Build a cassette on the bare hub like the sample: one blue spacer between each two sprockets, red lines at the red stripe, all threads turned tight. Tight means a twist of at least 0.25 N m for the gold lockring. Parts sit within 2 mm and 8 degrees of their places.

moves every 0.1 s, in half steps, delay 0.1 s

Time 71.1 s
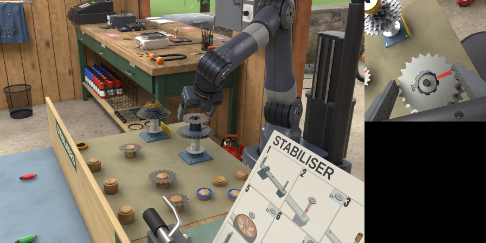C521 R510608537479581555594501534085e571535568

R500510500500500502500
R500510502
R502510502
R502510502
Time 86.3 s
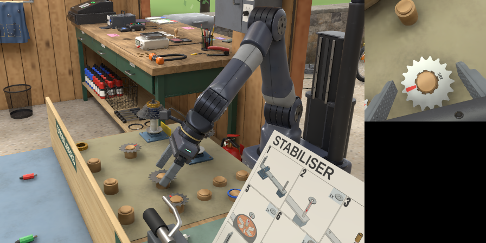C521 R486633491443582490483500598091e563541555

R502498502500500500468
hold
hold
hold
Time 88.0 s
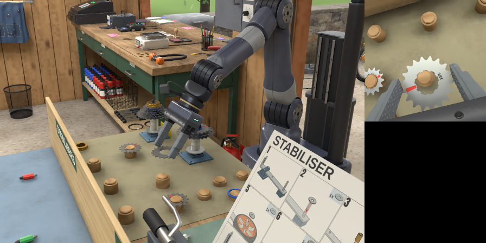C521 R489616495451582470449500586073e570535570

R516470531500462500500
R516474532500462500500
R518478533500462500500
R520482533500460500500
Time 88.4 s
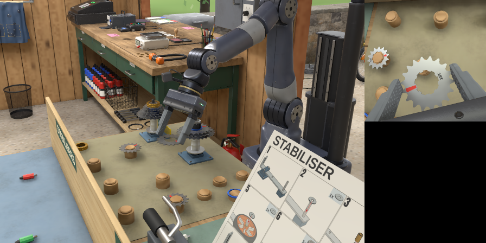C521 R492610501461581457427500568073e574532578

R520484533500460500500
R520486533500462500500
R519486535500462500500
R519490537500462500500
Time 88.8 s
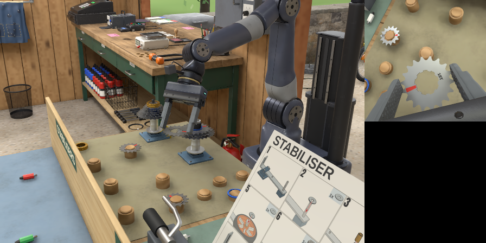C521 R496607508474581448410500544073e578531583

R519490537500462500500
R519490537500462500500
R521490537500462500500
R521492537500462500500
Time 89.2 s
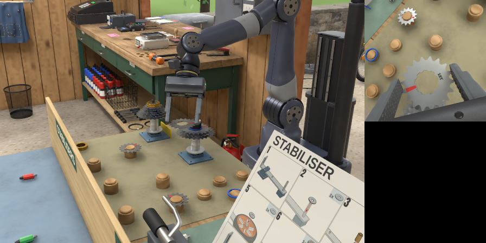C521 R501604517492581442401500513073e578531585

R523492540500462500500
R522492542500464500500
R524490544500464500500
R524492544500464500500
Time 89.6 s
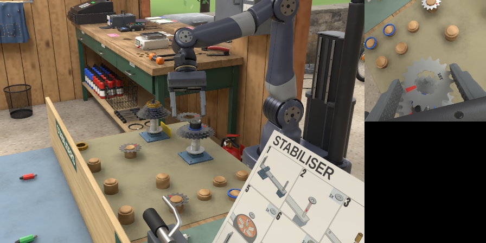C521 R505603524506581442401500488073e577531586

R522502542500472498500
R519514535500482498500
R513524522500490500500
R505526507
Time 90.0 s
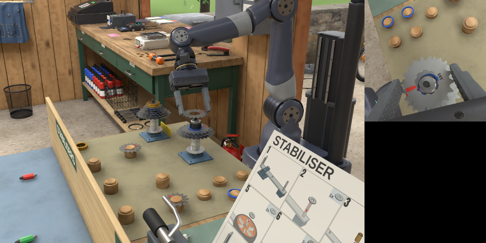C521 R510604534519581445406500467073e577531587

hold
R500504500502500500500
hold
hold
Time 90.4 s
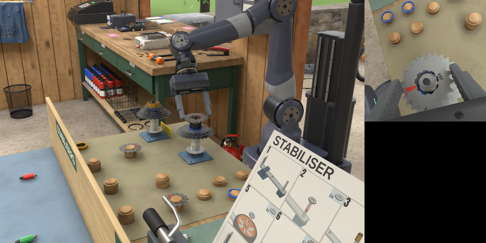C521 R511607534520582446406500466073e576531587

hold
hold
R500500500
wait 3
R500502502
R500506502500500502500
R500510500
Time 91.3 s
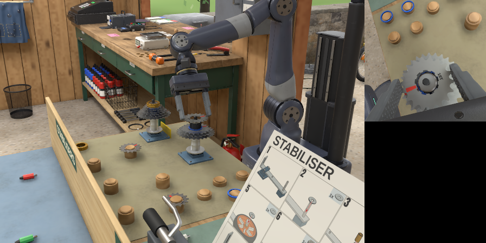C521 R510608534519582446406500466073e576531587

R502510500500498502500
R502510500
R500510502
R500510502
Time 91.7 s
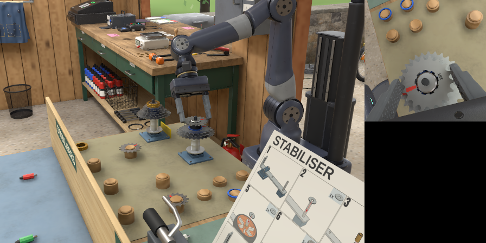C521 R511610534519582446406499465073e576531587

R500510502
R500512500
R500510500
R500510500
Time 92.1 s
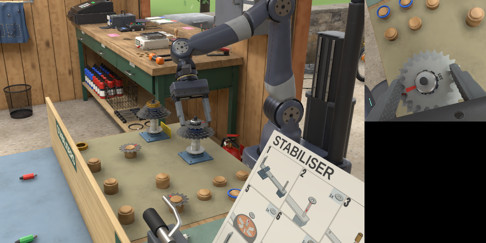C521 R511613534519582446406499465073e574532587

R500510502
R500508502
hold
hold
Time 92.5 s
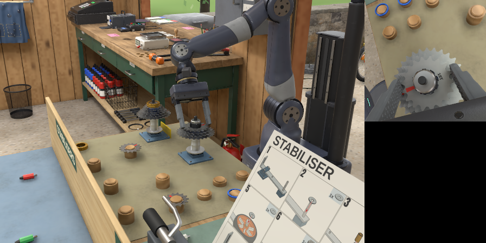C521 R511615534519582446406499465073e574532586

hold
R500500500500500500510
R500500500500500500508
hold
hold
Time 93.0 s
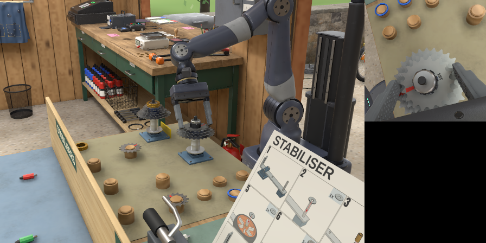C521 R510615534519582446406499465081e573532586

R502490502
R502474502
R505460491500506500500
R514452470500514500500
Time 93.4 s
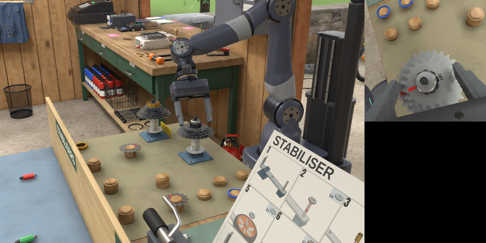C521 R511611534519582446406499466081e575531587

R528466447500524500474
R536494428500532500500
R542518419500536500500
R542526419500538500500
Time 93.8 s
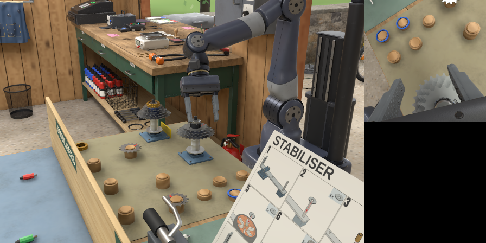C521 R517607521508582444401499485062e583531588

R539526425500538500500
R539526425500538500500
R537528426500538500500
R537530426500538500500
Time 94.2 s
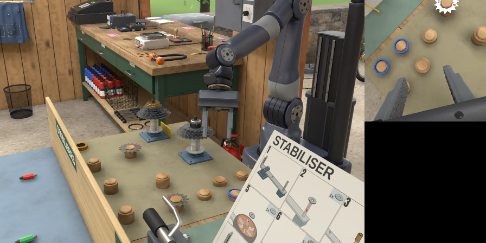C521 R526612504492582444401499513055e587530590

R537534424500538500500
R535538424500538498500
R533542426500536498500
R527546437498530500500
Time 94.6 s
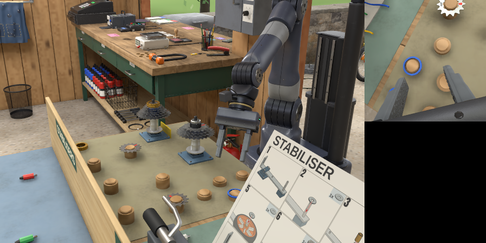C521 R534620487477583449409500540055e584531583

R519544452498522500500
R510536473498514500500
R503524490
hold
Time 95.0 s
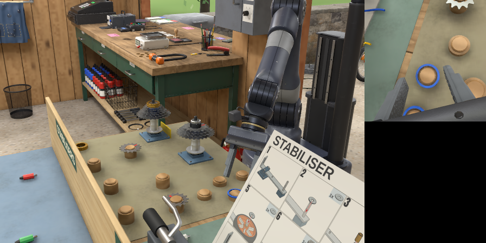C521 R537629477470582452415500553055e581533571

hold
hold
R498500502
hold
R496510497
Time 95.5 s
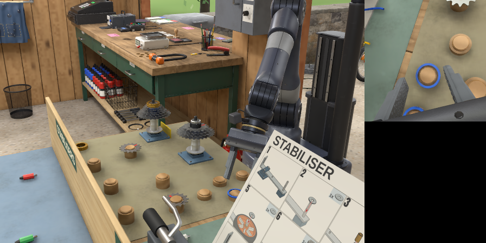C521 R537630477470582452415500553055e581533570

R493518493
R491524491
R493522491
R495518493
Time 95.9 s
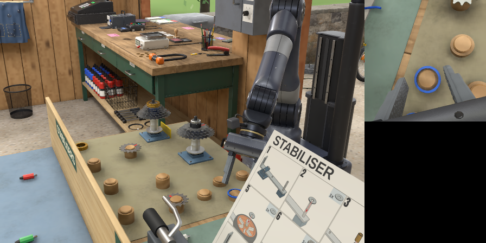C521 R536633476470582452415500553055e579534567

R497510495500500500500
R498506500
hold
hold
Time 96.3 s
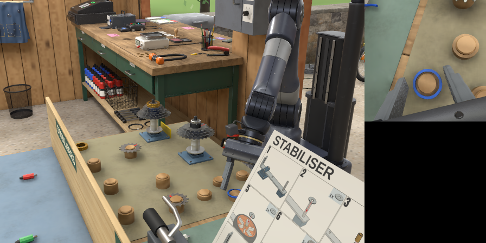C521 R535636474470582452415500553055e578535564

R500498502500500500468
hold
hold
hold
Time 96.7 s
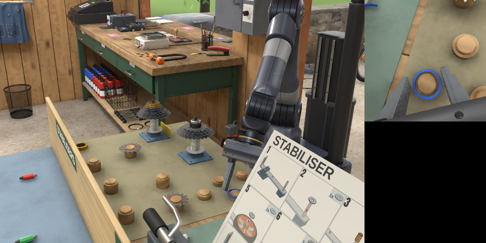C521 R535636474470582452415500553043e578535564

hold
hold
R500496502
R500486502
R500474502
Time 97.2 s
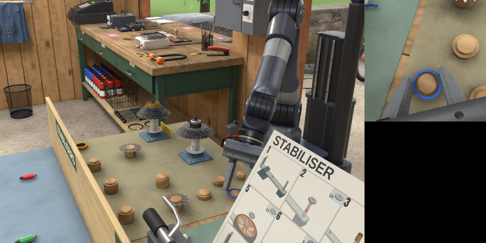C521 R535636474470582452415500553041e578535564

R499456506
R496438512
R491422523500502500500
R483416538
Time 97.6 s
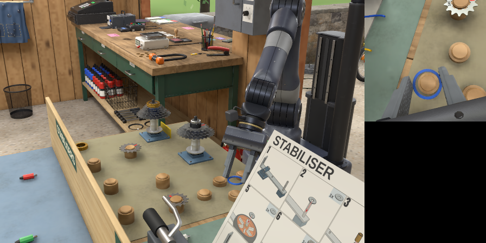C521 R535625476470582452415500553041e580533570

R474422557500502500500
R468436570
R464452582500502500500
R461466589
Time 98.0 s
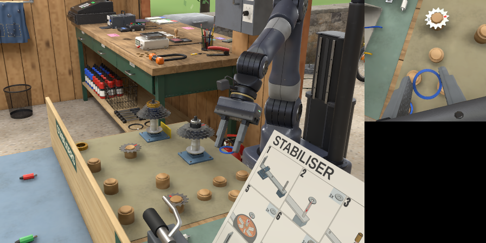C521 R529609489469582452416500554041e585531584

R459476593500502500500
R459482593
R459484593500502500500
R459484593
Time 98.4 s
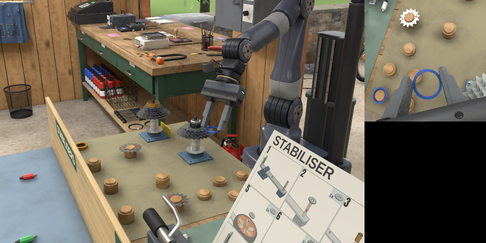C521 R520604509469582452416500555041e592530595

R457482593502504500500
R459486589
R465500574
R474516555
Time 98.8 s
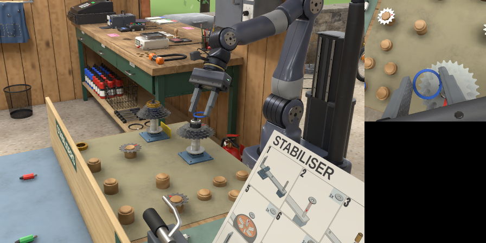C521 R512601526468582453417500556041e600531598

R486524528
R497526510
R500516502
R500506500
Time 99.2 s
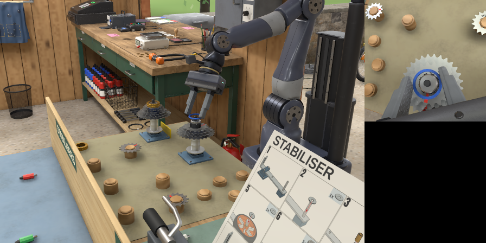C521 R509606533468583454417500556041e600531596

hold
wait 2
R500504500
R498510500
R498512500
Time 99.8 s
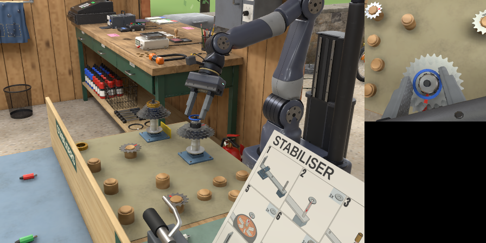C521 R509607533468583454418500557041e600531596

R500510502
R500510502
R500510502
R500512500
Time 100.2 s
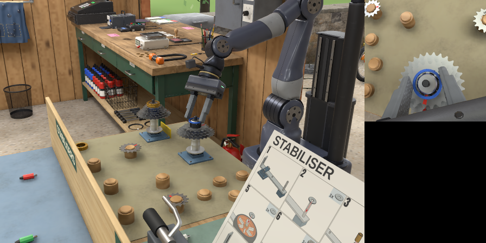C521 R509609533468583454418500557041e599531595

R500512500
R500510500
R500510502
R500510502
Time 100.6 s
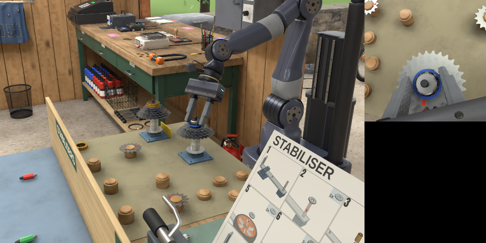C521 R509612533468583454418500557041e598531595

R500508500
hold
hold
R500502502500500500510
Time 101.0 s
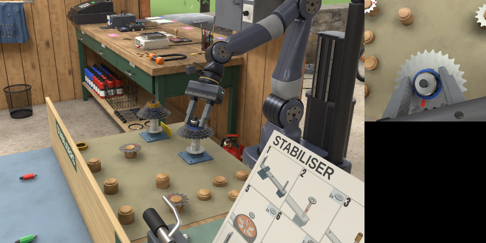C521 R509613533468582454418500557041e597531595

R500502502500500500508
hold
hold
R500500500500500500533
R500490500
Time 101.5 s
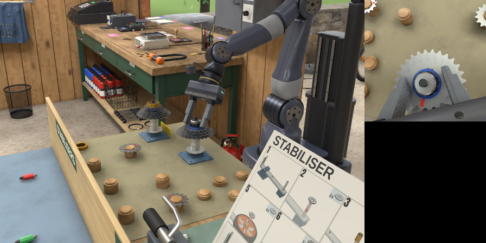C521 R509613533467582453418499557049e597531595

R500474500
R480460501500502500500
R453458504500504500500
R426482508500506500500
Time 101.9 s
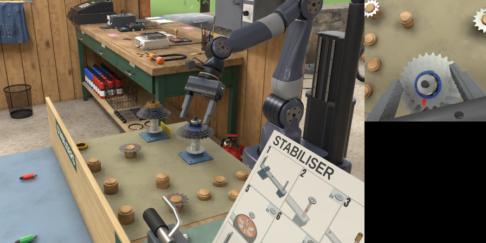C521 R507608533467582454418499557077e598531595

R406508509498510500500
R394528509498512500500
R396534510500512502500
R396540508500512502500
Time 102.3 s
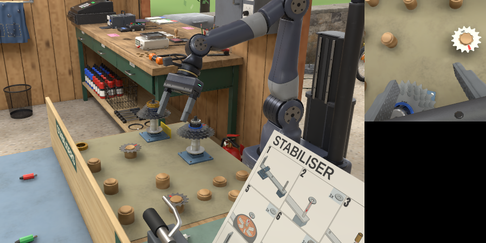C521 R489609535465582455422500562082e583530589

R400544506498512502500
R412550506500512500500
R431550504500510502500
R454544500500506502500
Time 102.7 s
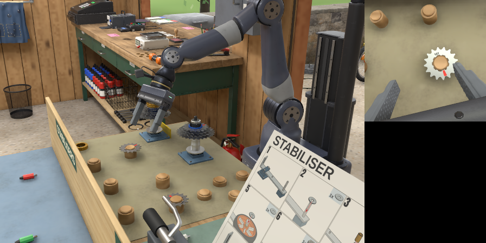C521 R467619536461582458427500569082e563534583

R476536499
R492520499
hold
hold
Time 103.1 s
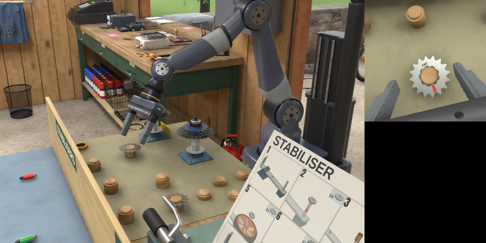C521 R460626536460582459429500570082e555537581

hold
R500500502
R500502500
R496510499
R492520497
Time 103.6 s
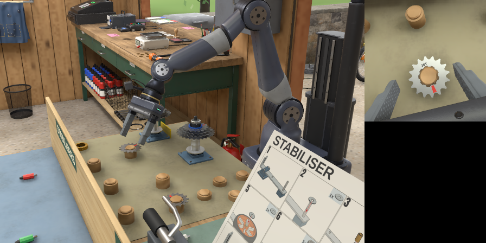C521 R460627536459582459429500571082e555537581

R490524497
R492520497
R494516497
R496510497
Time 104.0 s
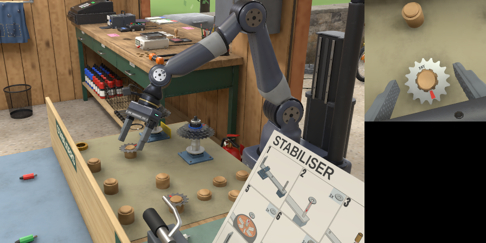C521 R458631535460582459429500571082e551539580

R498504498
hold
hold
R502498502500502500468
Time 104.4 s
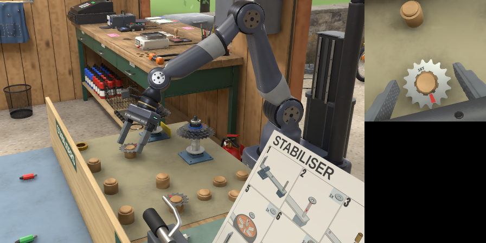C521 R458633534460582459429500571082e550540579

hold
hold
hold
hold
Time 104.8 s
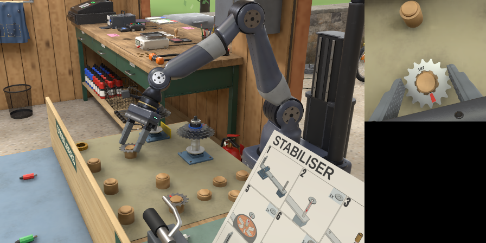C521 R458633535459582460430500571066e550540579

hold
R500496500
R502482500
R504464501500502500500
R510442501500506500500
R522426501500512500500
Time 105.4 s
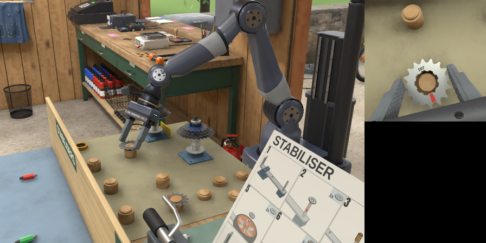C521 R458629535459582460430500572065e552539580

R544418500500518500500
R564420501500522500500
R583436501500524500500
R597450501500524500500
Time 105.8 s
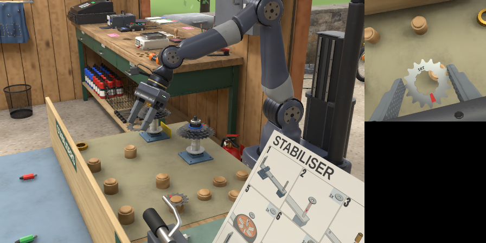C521 R467613534454582465440500580065e567533583

R601466502500524500500
R607474503500524500500
R607480501500524500500
R603484500500520498500
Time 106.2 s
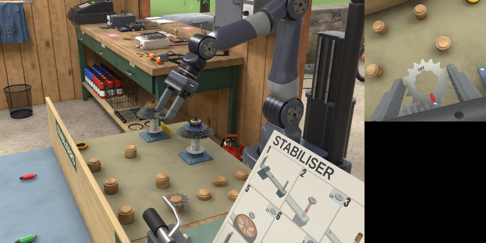C521 R489604535448581474455500589065e588530590

R585498500500514498500
R564512501500510498500
R532524500
R510526501
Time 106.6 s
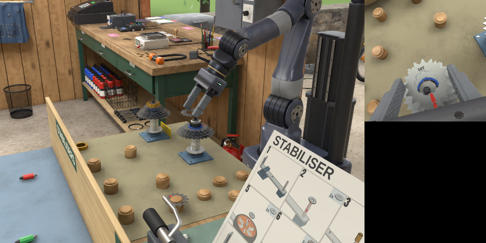C521 R507603535446582480466500594065e599531600

R500518500
hold
hold
hold
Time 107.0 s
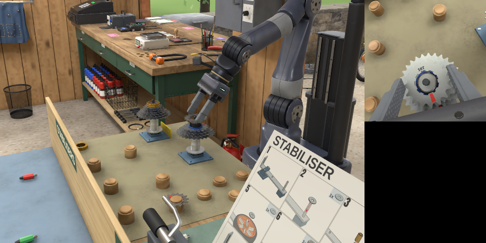C521 R509607535446582481466500594065e599531600

R500502500498500500500
R500506500
R500510500
R500512500
R500510500
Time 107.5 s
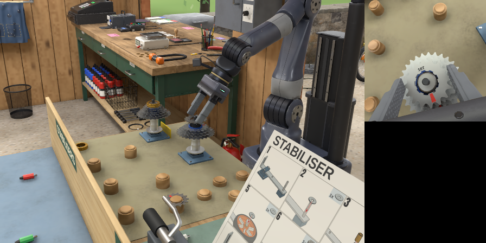C521 R509608534446582480466501594065e599531600

R500510502
R500512502
R500512502
R500510502
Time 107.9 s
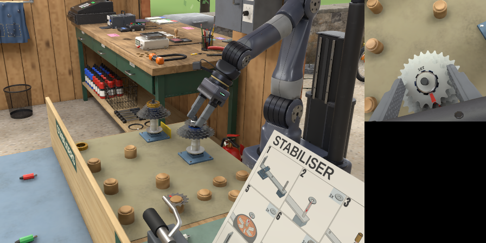C521 R509611534446582480466501594065e598531599

R500510500
hold
hold
R500500502
